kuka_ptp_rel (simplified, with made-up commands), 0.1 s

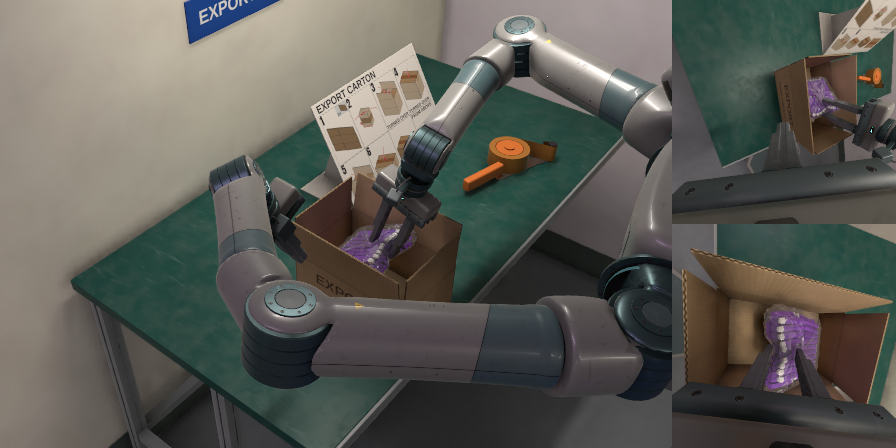R joints 92 32 -104 118 -111 75 12, 577 -106 174, 27 3 -96, 94 -21 26, 42. L joints 100 37 -102 89 121 -67 33, 646 115 289, -9 -47 -88, -18 -86 47, 0. Torso joints 740. Base. Camera 98 959 1204, 37 -67 -64, -87 -49 0

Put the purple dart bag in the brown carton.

R: PTP_REL {A1 -1.32, A2 -0.23, A3 -0.91, A4 -0.79, A5 -1.70, A6 -0.98, A7 0.24}
R: GRIP(39.8)
L: GRIP(0.4)
